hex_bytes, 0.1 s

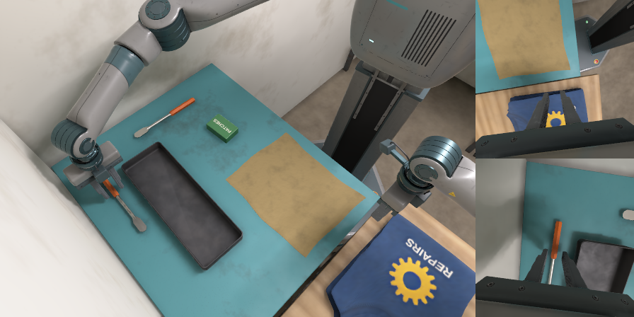R -352 865 405, 0 100 0, 74 -1 68, 37. L 373 790 312, 0 100 0, 74 0 67, 29. Base. Camera 899, 1 86 51, 100 -1 0

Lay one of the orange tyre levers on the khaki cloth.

8017FF816800800800B5F800800800800800800C5E800800800
